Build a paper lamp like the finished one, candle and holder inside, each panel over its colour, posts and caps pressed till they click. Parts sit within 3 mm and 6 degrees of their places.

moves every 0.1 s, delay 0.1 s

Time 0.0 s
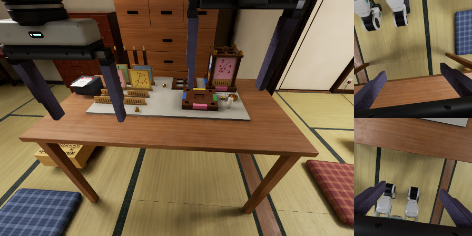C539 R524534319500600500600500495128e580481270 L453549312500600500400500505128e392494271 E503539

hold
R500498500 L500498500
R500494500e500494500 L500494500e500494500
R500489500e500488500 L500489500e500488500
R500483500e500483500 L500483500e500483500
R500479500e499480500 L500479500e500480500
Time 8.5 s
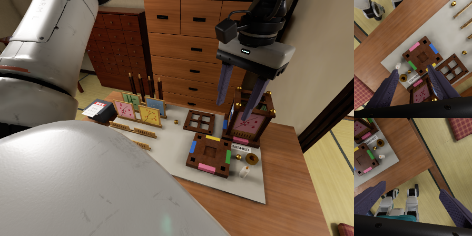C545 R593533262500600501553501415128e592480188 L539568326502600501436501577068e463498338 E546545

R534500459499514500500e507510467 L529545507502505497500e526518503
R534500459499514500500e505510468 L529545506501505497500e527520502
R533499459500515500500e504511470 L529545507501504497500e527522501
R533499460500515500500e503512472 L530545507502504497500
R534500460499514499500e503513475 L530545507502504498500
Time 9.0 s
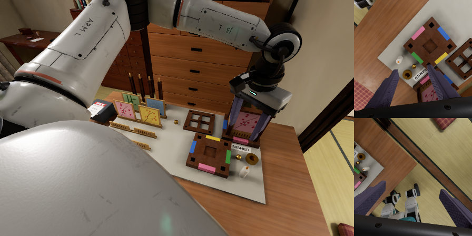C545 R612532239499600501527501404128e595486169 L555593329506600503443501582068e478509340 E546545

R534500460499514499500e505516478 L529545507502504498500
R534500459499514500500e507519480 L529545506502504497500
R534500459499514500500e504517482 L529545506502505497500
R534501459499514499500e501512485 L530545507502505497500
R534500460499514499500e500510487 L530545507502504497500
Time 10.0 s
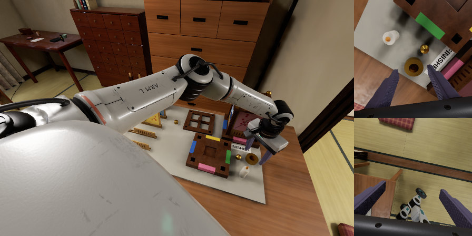C545 R649533194499600501473501404128e598499151 L585642336513599506456500590068e508544327 E546545

R514500483499506499500
R509499491499503499500
R507499494499502499500
R504500497
hold
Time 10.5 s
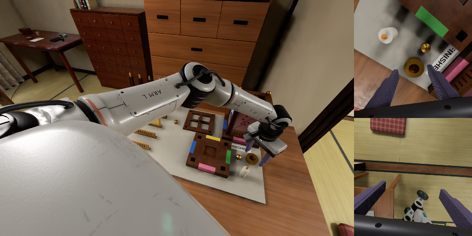C545 R657532184500600500462500408128e598498153 L586645336513599506456500590068e509546326 E546545

R500500500500500500500
hold
hold
L501503502
L501506503
L500510502
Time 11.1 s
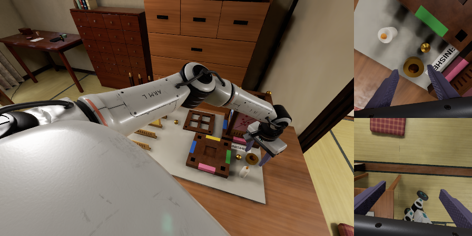C545 R658532184500600500462500408128e598498153 L586645337514599507456500590068e509547325 E546545

L500511501500500500460
L500508500500500500460
L501503500500500500460
L500501499500500500460
L500501500500500500460
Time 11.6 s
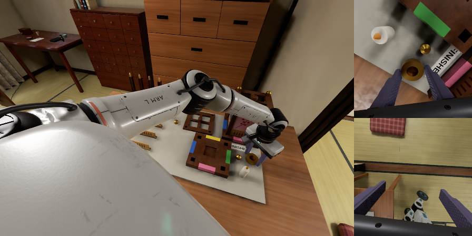C545 R658532184500600500462500408128e598498153 L586649337513599506456500590051e510550324 E546545

L500501500500500500490
L500501500501500500490
L500501500501500500490
L500501500500500500500
hold
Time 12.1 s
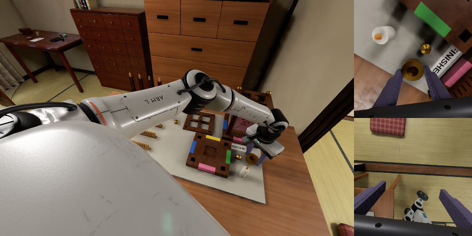C545 R658532184500600500462500408128e598498153 L586649337514599507456500590050e510550324 E546545

hold
hold
L498488500
L495476501
L481471505
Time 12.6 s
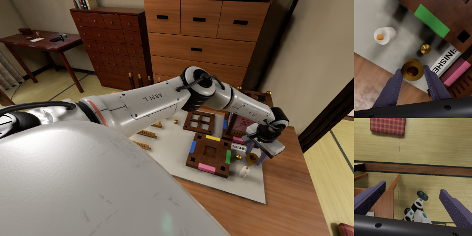C545 R658533184500600500462500408128e598498153 L585646337514599507456500590050e509548325 E546545

L464476505
L454485507
L450494508
L448499508
L448500507
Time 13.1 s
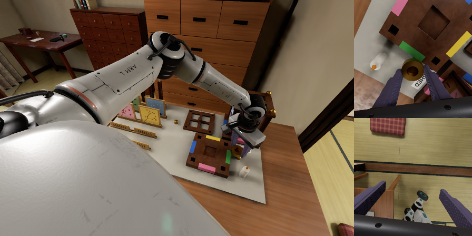C545 R658532184500600500462500408128e598498153 L564637341514599507456500590050e491535339 E546545

L449499507e455494516
L452500507e454498513
L465505505
L481508503
L492506501
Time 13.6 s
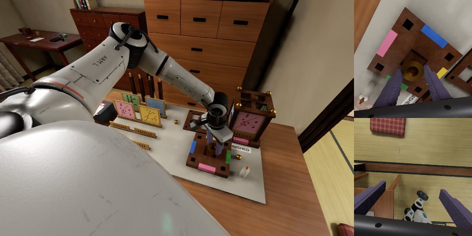C545 R658532184500600500462500408128e598498153 L541639344514599507456500590050e469532347 E546545

hold
hold
L500500501
hold
L500502500
L500504500e498507501
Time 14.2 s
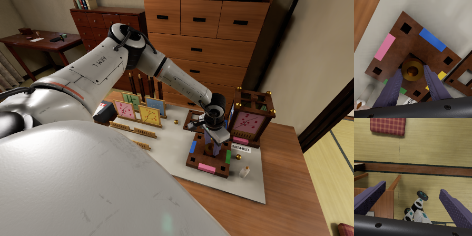C545 R658533184500600500462500408128e598498153 L539640344514599507456500590050e467532348 E546545

L500506500e496511501
L500506500e498509501
L500507500
L501506500500500501500
L500505500
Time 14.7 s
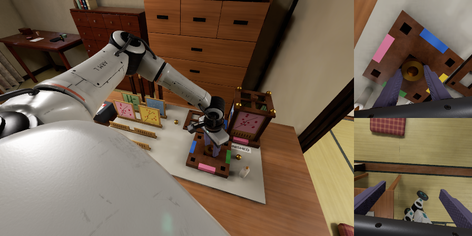C545 R658533184500600500462500408128e598498153 L539643344514599507456500590050e467536348 E546545

hold
hold
L500501500500500500512
hold
hold
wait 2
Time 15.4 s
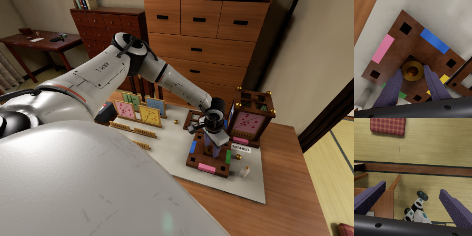C545 R658533184500600500462500408128e598498153 L539644344513599506456500590050e468537348 E546545

hold
hold
hold
L500489500
L502478498500501501477
L510471491499504502500
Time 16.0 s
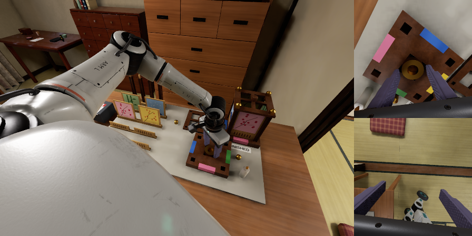C545 R658533184500600500462500408128e598498153 L539641344513599506457500590062e467536348 E546545

L520471483499507504500
L528479476499508505500
L533488472499508505500
L535492470498508504500
L535493470498508504500
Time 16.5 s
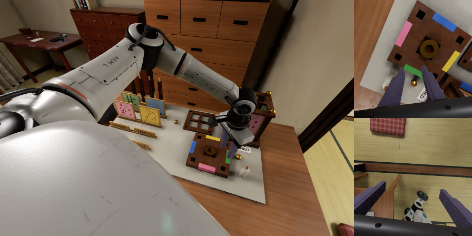C545 R658533184500600500462500408128e598498153 L553630333506600503469499595039e479531345 E546545

L534495471498508504500
L532496473499508503500e537502479
L522502481499505502500
L511508491
L504507497
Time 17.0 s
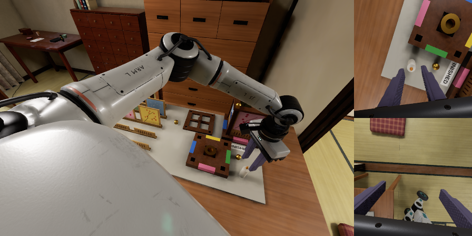C545 R658533184500600500462500408128e598498153 L568629319499600500481500598039e499533335 E546545

hold
hold
hold
L500514501
L500528500500501500500
L499532499
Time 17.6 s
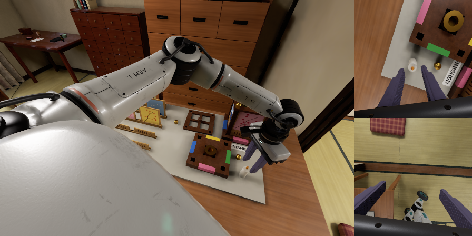C545 R658533184500600500462500408128e598498153 L569632319500600500481500598039e501536334 E546545

L500527499500500499460
L500517500
hold
L500501500
hold
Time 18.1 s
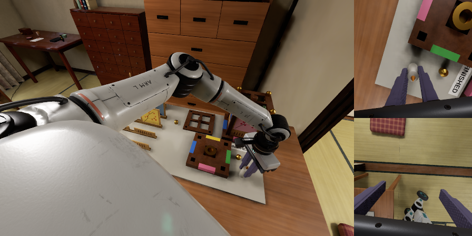C545 R658533184500600500462500408128e598498153 L569643319500600500481500598023e502543332 E546545

hold
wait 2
L500489500
L499475500
L497465503
L491464507
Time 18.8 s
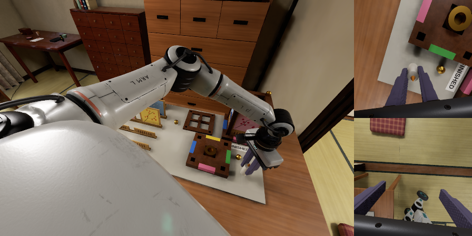C545 R658533184500600500462500408128e598498153 L568636319501600500481500598023e501540333 E546545

L478476518
L466491528500500501500e469487518
L460500533
L460501532
L460502532
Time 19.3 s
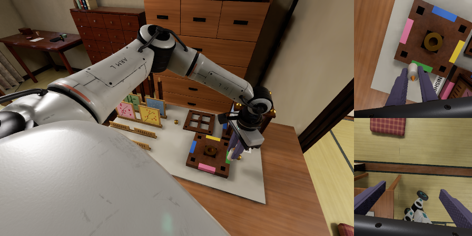C545 R658533184500600500462500408128e598498153 L553628332501600500481500598023e486531342 E546545

L462503531
L472506522
L484509512
L494507505
L499502502
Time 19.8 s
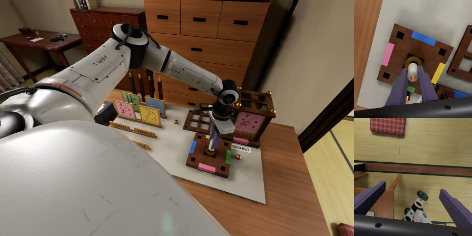C545 R658533184500600500462500408128e598498153 L538631343500600500482500598023e470532347 E546545

hold
hold
L500502500
L500505499
L500507499
L500508500
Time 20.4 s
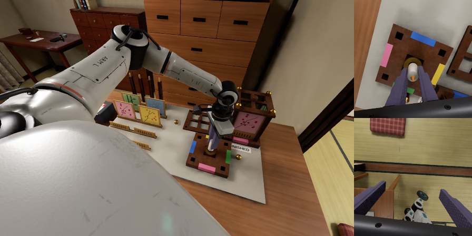C545 R658533184500600500462500408128e598498153 L538632344500600500481500598023e470533347 E546545

L500510500500500499500
L499511500
L499507500
hold
hold
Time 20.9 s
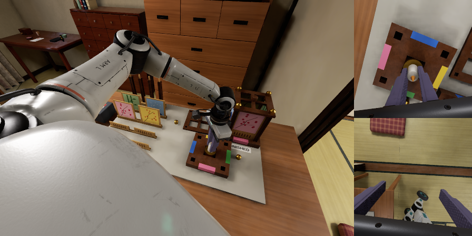C545 R658533184500600500462500408128e598498153 L538637344501600500481500598023e470535347 E546545

L500501500500500500515
hold
hold
hold
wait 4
L500486500e498489500
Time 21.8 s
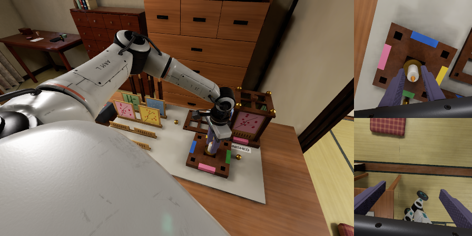C545 R658533184500600500462500408128e598498153 L538637344501600500481500598038e470536347 E546545

L500470500
L500457501501499499500
L498450503501497499496
L492449512503492499500
L486453521505487499500
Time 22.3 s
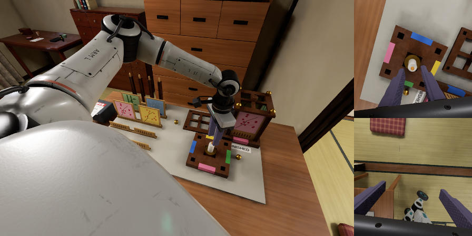C545 R658532184500600500462500408128e598498153 L537620344502600501479499598038e465526347 E546545

L480463530505485498500e472484499
L475472537505485497500e468488498
L471482542505485497500
L469489544505485497500
L468493546505485497500
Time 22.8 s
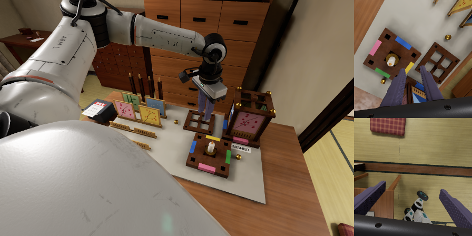C545 R658533184500600500462500408128e598498153 L526601361506599512454492588034e449519347 E546545

L468495546505485496500
L468496546506485496500
L468496546506485495500e477504495
L469496546505485495500
L468496546505485495500
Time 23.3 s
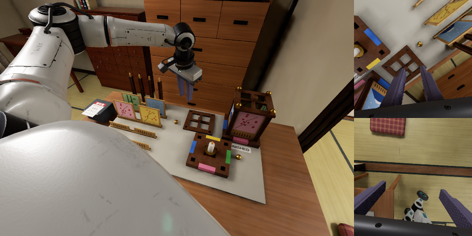C545 R658533184500600500462500408128e598498153 L508598387509597523430489570034e433523344 E546545

L468496546505485494500
L469496546505485494500
L469495546505486493500
L469495545505486493500
L468496545505487494500
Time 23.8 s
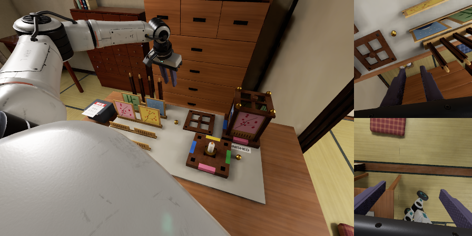C545 R658533184500600500462500408128e598499153 L491596412512593534412494547034e425527342 E546545

L470497543504489494500e501499500
L478503531503493496500e502501501
L488507518502497498500e503503502
L495507507
hold
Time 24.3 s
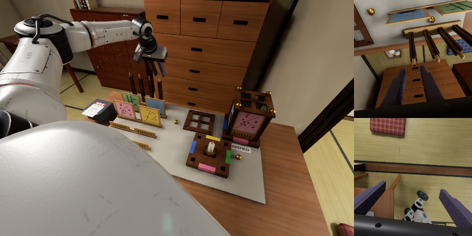C545 R658533184500600500462500408128e598498153 L477596431514590541405501531034e425528342 E546545

hold
hold
L500510500
L500521500
L499530500500499501500
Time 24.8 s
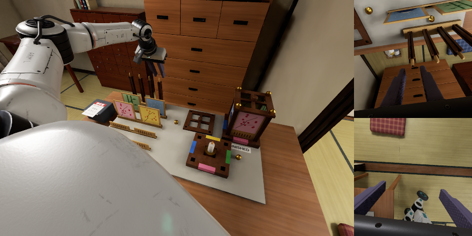C545 R658533184500600500462500408128e598498153 L477598432514590541405500531034e425529343 E546545

L499533499
L500528499
L500520499500500500466
L500511499
L500505500
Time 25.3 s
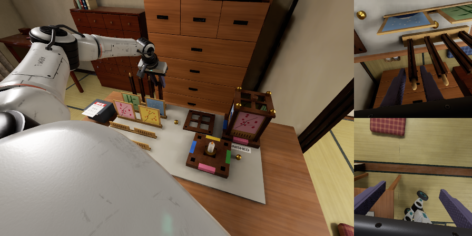C545 R658533184500600500462500408128e598498153 L477613431513590542405499530034e427532344 E546545

hold
hold
hold
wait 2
L500488500
L500474500
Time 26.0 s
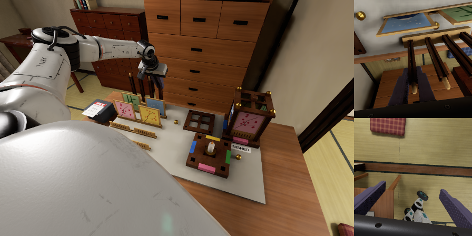C545 R658533184500600500462500408128e598498153 L477614431513590541405499530017e427533344 E546545

L500463500
L501457499
L505455492
L511456484e493486495
L519466472
